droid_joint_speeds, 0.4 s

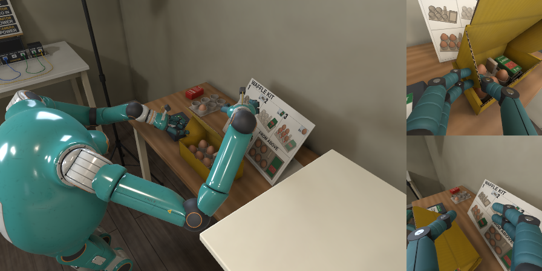R joints 42 62 21 96 93 -77 66, 553 -369 346, 72 59 -35, 65 -75 6, 65, tips 0 -41 146, 12 41 147, -12 40 147. L joints 59 21 -46 112 -159 64 -56, 505 -130 135, 63 -64 -45, -71 -70 0, 3, tips 0 10 146, 12 -14 147, -12 -8 147. Torso joints 470. Base. Camera -175 -888 916, 56 54 -62, 69 -72 0

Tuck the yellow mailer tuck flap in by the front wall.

[0.52, 0.05, -0.73, 0.10, -0.08, -0.30, 0.32, 0.48, 0.000, 0.000, 0.000, 0.000, 0.000, 0.000, 0.000, 0.000, 0.000, 0.00, 0.00, 0.00, 0.00, 0.00, 0.00, 0.00, 1.00, 0.000, 0.000, 0.000, 0.000, 0.000, 0.000, 0.000, 0.000, 0.000, 0.000, 0.000, 0.000, 0.000]
